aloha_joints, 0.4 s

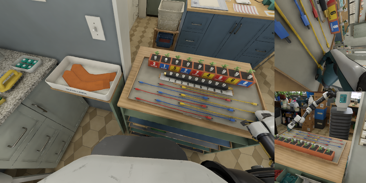R joints -15 53 72 12 -34 19, 314 -709 13, -17 -52 -84, 97 -24 -5, 2, tips 18 32 107, 19 56 108, 7 44 71, -10 40 63, -21 39 57. Torso joints 441. Base. Head 3 57. Camera 60 -2 691, 54 3 -84, 6 -100 0
[-0.262, 0.931, 1.251, 0.203, -0.596, 0.324, 0.02, 0.018, 0.032, 0.107, 0.019, 0.056, 0.108, 0.007, 0.044, 0.071, -0.010, 0.040, 0.063, -0.021, 0.039, 0.057, 0.441, 0.000, 0.000, 0.000, 0.057, 0.994]

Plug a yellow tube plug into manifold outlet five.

[-0.318, 0.986, 1.308, 0.225, -0.619, 0.377, 0.00, 0.019, 0.048, 0.097, 0.023, 0.038, 0.097, 0.007, 0.044, 0.066, -0.010, 0.040, 0.059, -0.020, 0.040, 0.054, 0.441, 0.000, 0.000, 0.000, 0.057, 0.994]
